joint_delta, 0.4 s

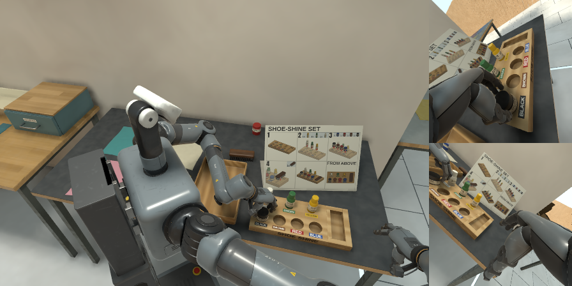R joints 67 83 -90 61 -19 63 87, 614 -415 175, 9 15 -98, 51 84 17, 96, tips 17 -13 122, 29 106 123, 6 107 125, -18 107 121. L joints 57 32 -84 127 20 -98 99, 408 -60 76, 0 2 -100, -100 7 0, 52, tips 17 -12 124, 27 -81 125, 6 -81 124, -13 -40 67. Torso joints 634. Base. Camera -25 -545 994, 33 68 -66, 89 -46 -3

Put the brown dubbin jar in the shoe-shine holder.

R499499500501500498499500t500500500r500500500 L523527573568570448482502t500500500i500500500m500498500r500500500 T502
